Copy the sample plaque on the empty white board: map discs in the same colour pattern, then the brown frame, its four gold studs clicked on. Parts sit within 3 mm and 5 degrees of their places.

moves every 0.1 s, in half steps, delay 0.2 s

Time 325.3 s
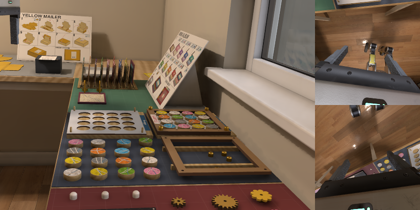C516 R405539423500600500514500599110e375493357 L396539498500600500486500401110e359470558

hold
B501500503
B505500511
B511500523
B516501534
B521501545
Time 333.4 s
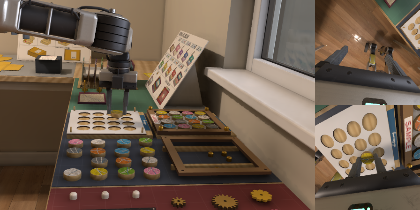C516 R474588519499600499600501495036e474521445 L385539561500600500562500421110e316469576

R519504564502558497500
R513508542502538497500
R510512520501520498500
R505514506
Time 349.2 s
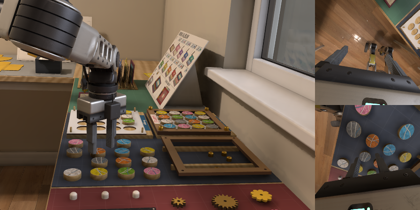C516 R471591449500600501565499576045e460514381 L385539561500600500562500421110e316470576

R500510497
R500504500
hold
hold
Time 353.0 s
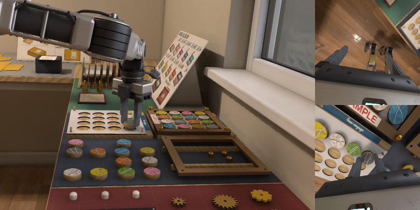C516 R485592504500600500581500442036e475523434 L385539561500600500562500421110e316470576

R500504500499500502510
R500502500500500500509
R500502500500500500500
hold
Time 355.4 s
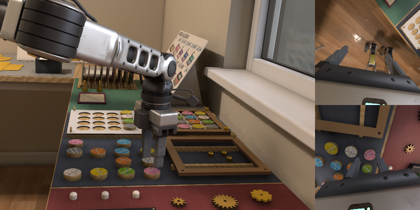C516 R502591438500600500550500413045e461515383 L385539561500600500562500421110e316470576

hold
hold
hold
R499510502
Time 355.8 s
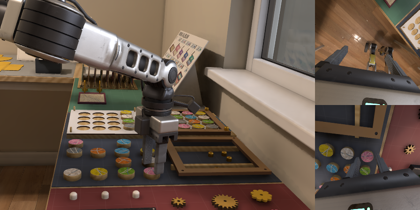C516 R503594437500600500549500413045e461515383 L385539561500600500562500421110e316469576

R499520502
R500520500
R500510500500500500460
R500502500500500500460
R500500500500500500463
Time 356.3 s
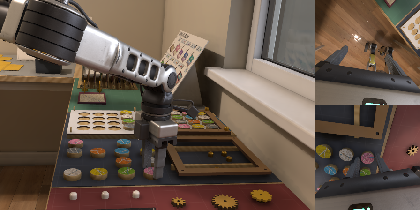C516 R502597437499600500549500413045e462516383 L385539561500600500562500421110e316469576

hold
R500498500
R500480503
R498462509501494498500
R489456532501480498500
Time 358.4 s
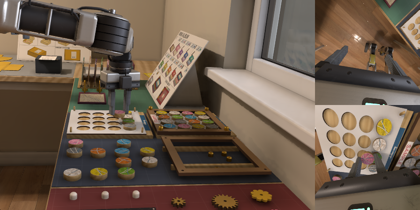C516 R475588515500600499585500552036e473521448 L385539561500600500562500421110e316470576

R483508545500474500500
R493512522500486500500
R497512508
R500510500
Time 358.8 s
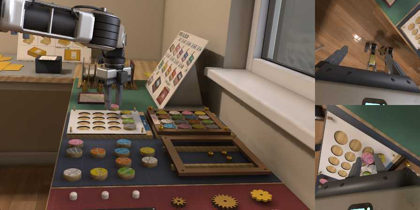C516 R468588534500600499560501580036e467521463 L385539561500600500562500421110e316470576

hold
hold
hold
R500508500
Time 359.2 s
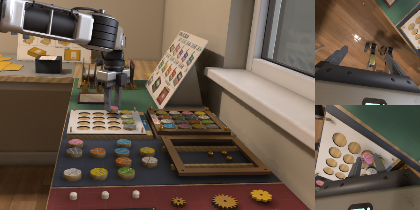C516 R468590535500600500558500581036e466522465 L385539561500600500562500421110e316470576

R500516500
R500518500
R500512500
R500508500
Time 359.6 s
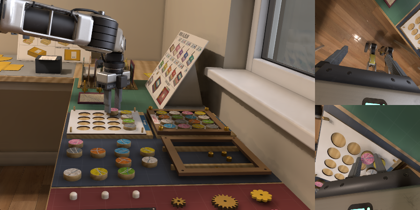C516 R468592535500600500558500581036e466523465 L385539561500600500562500421110e316470576

R500506500502500501510
R500506500500500500509
R501502498500500500500
hold
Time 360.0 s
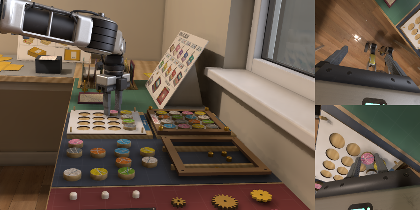C516 R468594535500600500558500581046e465524465 L385539561500600500562500421110e316470576

R500496500
R500480500
R503464492
R509472469
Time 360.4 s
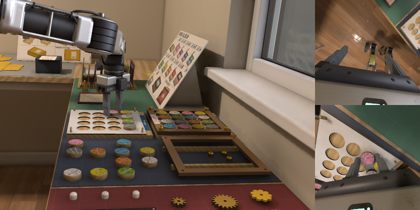C516 R468594535500600500558500582045e466524465 L385539561500600500562500421110e316470576

R515488444
R524498415500498500500
R529500399
R530502390
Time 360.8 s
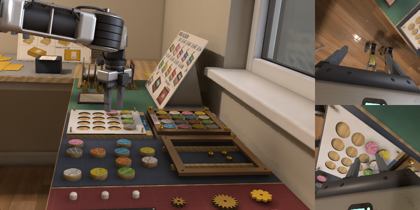C516 R470589527500600500558500582045e470521458 L385539561500600500562500421110e316470576

R530502390
R530502390499498502500
R530502390
R527502398
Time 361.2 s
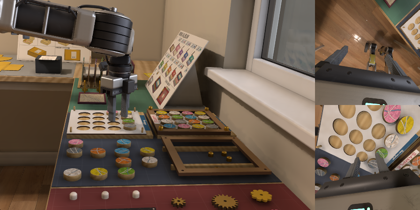C516 R476589504500600501557499582045e476520435 L385539561500600500562500421110e316470576

R525504411
R519512434
R513522457
R506522479
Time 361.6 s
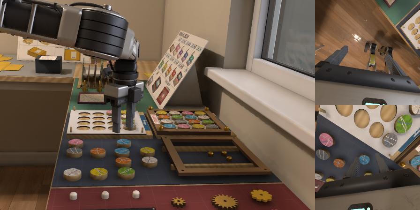C516 R482589483500600501557499582045e475519414 L385539561500600500562500421110e316470576

R500518493
R500508500500498500500
hold
hold
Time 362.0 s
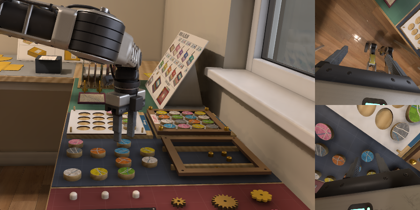C516 R483594479500600500556500583045e474520410 L385539561500600500562500421110e316470576

R500510500
R500520500
R500520500498500499500
R502510501498500499460
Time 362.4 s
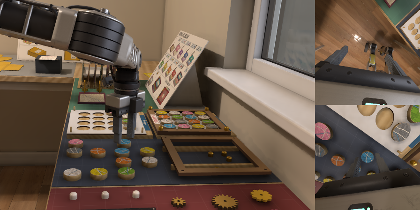C516 R483595479500600500556500583045e474520410 L385539561500600500562500421110e316470576

R500502500500500500460
R501500498500500500460
hold
R500498500
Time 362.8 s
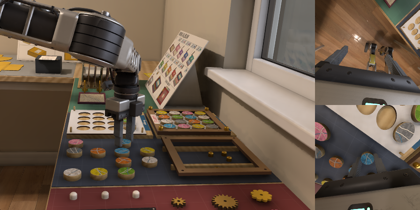C516 R483597479500600500556500583036e474521411 L385539561500600500562500421110e316470576

R499480502500502500500
R498462506500508500500
R494456525500524500500
R486462545500546500500e509484537
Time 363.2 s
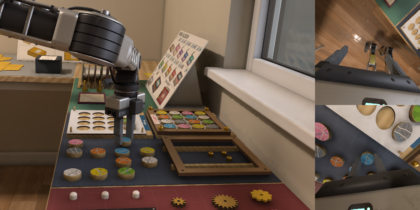C516 R483594479500600500557500582036e474521410 L385539561500600500562500421110e316470576

R479476567500568500500
R476492582500582500500
R474500588500588500500
R473500590501590498500
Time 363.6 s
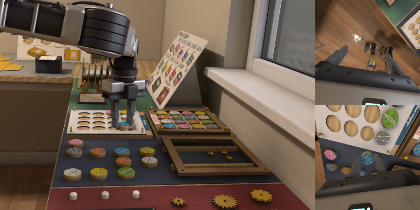C516 R480587490500600500584500555036e476518417 L385539561500600500562500421110e316470576

R473500590501592498500
R474500588500590500500
R476500582500584500500
R479500572501574498500
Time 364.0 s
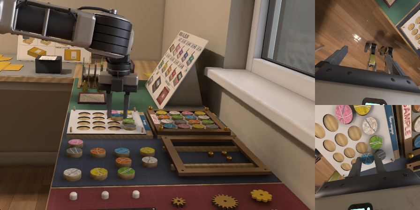C516 R474588509500600499600500491036e476521436 L385539561500600500562500421110e316470576

R483504552501554498500
R489508534503534500500
R495512516502518501500
R498512506500508500500
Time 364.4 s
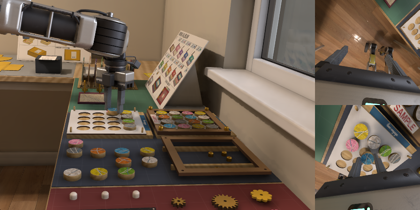C516 R470588523500600499585500447036e472523451 L385539561500600500562500421110e316470576

R500508500
hold
hold
R500500500
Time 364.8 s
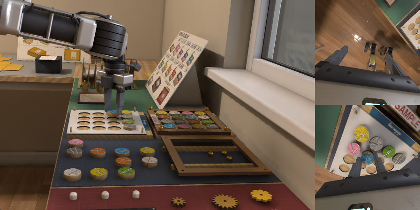C516 R470590524500600500581500442036e471525453 L385539561500600500562500421110e316470576

R500502500
R500508500500498500500
R500516500
R500518500500498500500
R500514500
R500508500
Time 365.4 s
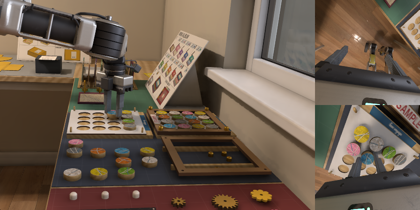C516 R470592524500600500582500443036e471525453 L385539561500600500562500421110e316470576

R500504500500500500510
R500502500500500500509
hold
hold
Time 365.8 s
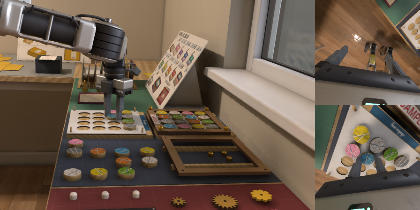C516 R470594524500600500582500443036e470526453 L385539561500600500562500421110e316470576

hold
hold
R500496500
R501480498
R502464491
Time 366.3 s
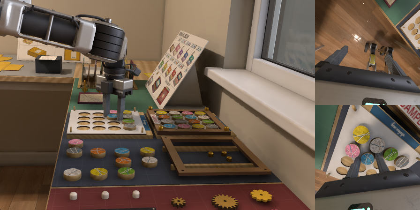C516 R470594524500600500582500443045e470526453 L385539561500600500562500421110e316470576

R507472468500504500500
R514490438500508500500
R523498407500510500500
R526500386500512500500
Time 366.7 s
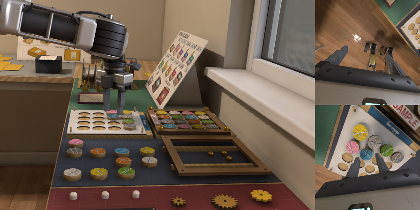C516 R470589521500600500582500442045e472524450 L385539561500600500562500421110e316470576

R526500379500512500500e512486384
R526500379499512502500e502484384
R527500378499514502500e492482384
R526502376499514502500
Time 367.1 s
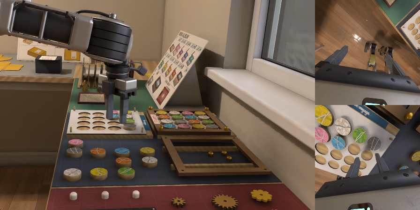C516 R475589499501600500577500436045e476522427 L385539561500600500562500421110e316470576

R526500379500512500500
R526500379499512502500
R524502388499512502500
R521504403500510500500
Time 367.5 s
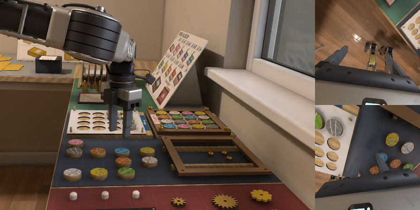C516 R480589473500600501570500429045e472519402 L385539561500600500562500421110e316470576

R516514429498508499500
R512522454
R505522476499502502500
R503516490
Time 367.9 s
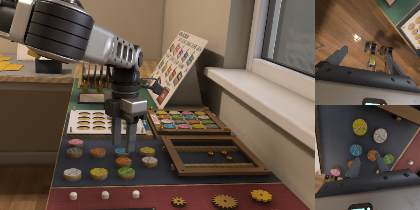C516 R484590452500600500564500423045e463516386 L385539561500600500562500421110e316470576

R501508498
hold
hold
hold
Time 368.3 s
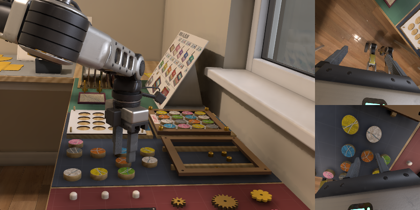C516 R485594449500600500564500423045e462516384 L385539561500600500562500421110e316470576

R500512500
R500522500
R500518500
R500508500500502497460
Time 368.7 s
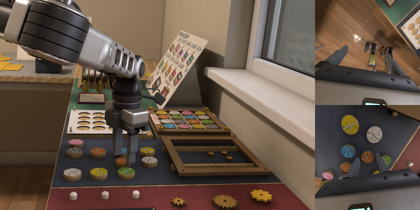C516 R485595449500600500564500423045e462516385 L385539561500600500562500421110e316470576

R500502500501502498460
R498502499500500500460
R500500500500500500490
R500498500500500500490
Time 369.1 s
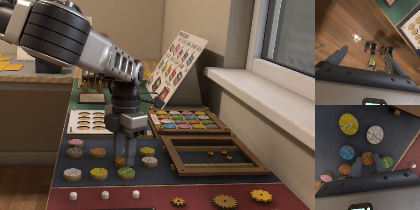C516 R485597449500600500563500422036e463517385 L385539561500600500562500421110e316470576

R499482502500498500490
R500462507500494500500
R494456528500478500500
R487460553500456500500
R483476580499436502500
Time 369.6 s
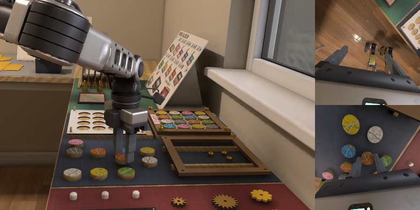C516 R485593450500600500565500424036e462516384 L385539561500600500562500421110e316470576

R479492597499422502500e543506583
R479500604500414500500
R477500603501414498500
R476500602500414500500
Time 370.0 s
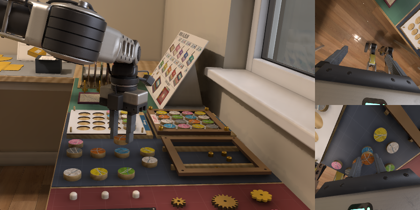C516 R482588465500600500591500458036e469517396 L385539561500600500562500421110e316470576

R477500603500414500500
R476500605502414501500
R477500603502416501500
R479500594501422498500
